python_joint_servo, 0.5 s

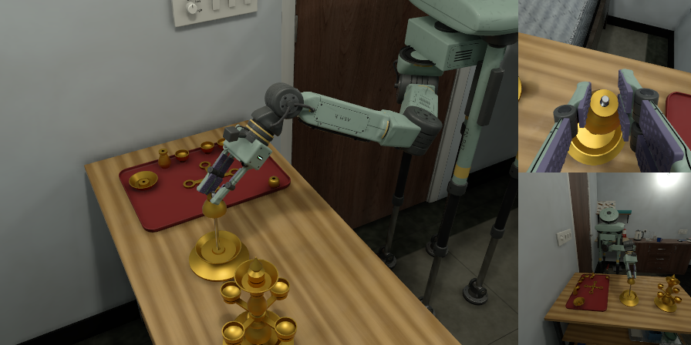R joints -61 98 69 68 108 68 -31, 935 325 210, 72 18 -67, 34 -94 10, 26. Torso joints 534. Base. Camera 1104 1181 915, -24 -76 -60, -95 32 -2
arm.servo_j([-1.071, 1.715, 1.201, 1.195, 1.884, 1.193, -0.540])
arm.gripper.move(0.026)
torso.move(0.534)
base.move(0.000, 0.000, 0.000)

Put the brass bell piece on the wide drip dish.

arm.servo_j([-1.132, 1.574, 1.293, 1.333, 1.998, 1.086, -0.625])
arm.gripper.move(0.014)
